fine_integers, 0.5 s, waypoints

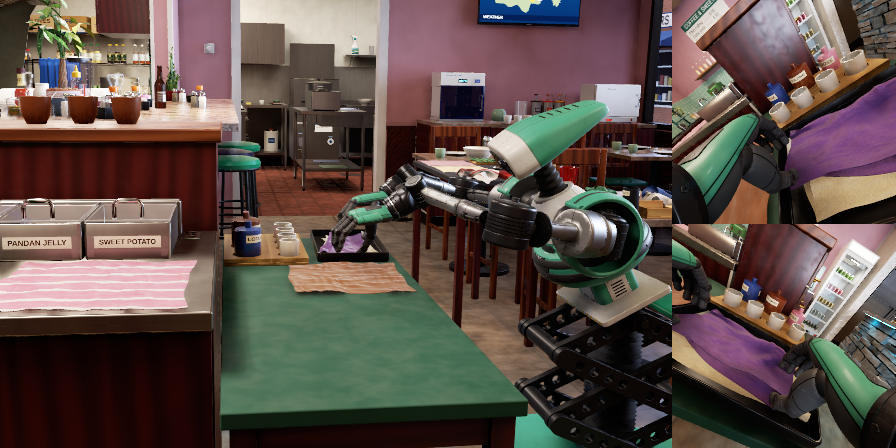R 633 -204 29, 33 21 -92, 94 -1 33, 39, tips 16 20 124, 21 74 125, 4 74 125, -12 74 121, -28 77 110. L 682 4 30, 35 -7 -93, -94 -1 -35, 39, tips 15 -20 124, 21 -74 125, 4 -74 125, -13 -74 121, -28 -76 109. Base. Camera 963 1824 432, -13 -97 -18, -99 13 2
63322,-20398,2924,20831,21462,5878,3884,1559,1988,12447,2087,7394,12533,444,7350,12518,-1228,7427,12144,-2784,7702,10971,68208,361,3004,-20520,20563,-4531,3927,1480,-1969,12434,2090,-7417,12496,396,-7376,12528,-1256,-7448,12133,-2782,-7642,10937,0,0,0

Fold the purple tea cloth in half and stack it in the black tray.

63373,-20339,4026,20811,21460,5899,4092,1442,1802,12455,2090,7388,12535,448,7330,12485,-1220,7416,12118,-2770,7689,10970,68469,458,3906,-20526,20553,-4540,4006,1438,-1964,12437,2105,-7477,12558,400,-7464,12540,-1253,-7453,12130,-2703,-7642,10889,-1,14,-2
